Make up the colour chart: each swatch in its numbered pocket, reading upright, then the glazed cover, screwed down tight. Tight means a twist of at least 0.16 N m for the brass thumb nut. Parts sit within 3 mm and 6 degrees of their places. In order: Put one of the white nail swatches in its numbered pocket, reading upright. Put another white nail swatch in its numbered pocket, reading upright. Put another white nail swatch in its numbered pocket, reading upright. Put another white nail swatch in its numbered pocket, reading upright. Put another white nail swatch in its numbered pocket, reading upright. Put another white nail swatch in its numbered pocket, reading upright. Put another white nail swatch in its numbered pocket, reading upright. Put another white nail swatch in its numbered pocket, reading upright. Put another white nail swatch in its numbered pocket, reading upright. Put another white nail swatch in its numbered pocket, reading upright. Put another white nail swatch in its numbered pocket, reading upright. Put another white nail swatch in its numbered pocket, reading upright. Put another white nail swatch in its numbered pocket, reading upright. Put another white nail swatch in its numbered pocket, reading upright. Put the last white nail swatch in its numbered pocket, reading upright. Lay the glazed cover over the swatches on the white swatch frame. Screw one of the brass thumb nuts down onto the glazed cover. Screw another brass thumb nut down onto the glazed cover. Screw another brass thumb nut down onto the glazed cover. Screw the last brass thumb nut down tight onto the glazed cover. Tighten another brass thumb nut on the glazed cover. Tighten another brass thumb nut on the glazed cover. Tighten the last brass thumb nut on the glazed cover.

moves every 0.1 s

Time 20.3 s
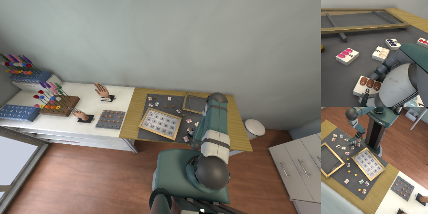C556 R567737346468580551585500553017t515524625i516569626m506543566e574618339

R500502497513509507500
R500500498m500501498
R499493501501500500500
R496484503500498500500
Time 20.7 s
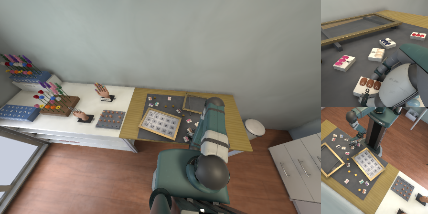C556 R566736346467571562589500546017t516524625i516569626m506544564e574624338

R485476507498493499500
R472473511497488498500
R456480517496481496500
R444491521494477495500
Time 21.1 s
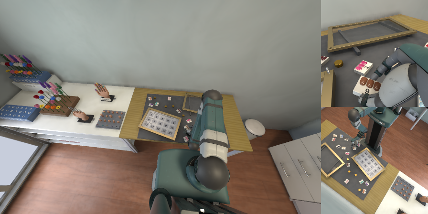C556 R556727350461574554580499559017t516524625i516569626m506544563e564612342

R437497521494475494500
R434499519494474494500
R433499516494475494500
R435500514495476494500
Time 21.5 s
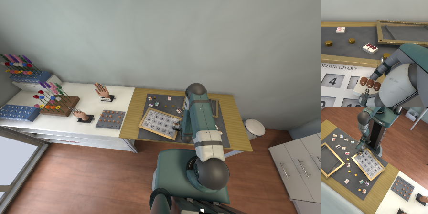C556 R530727356452582532555499584017t516524625i516569626m506544563e540602342

R444506510497480495500
R457512507498485496500
R475514503498491498500
R489512501
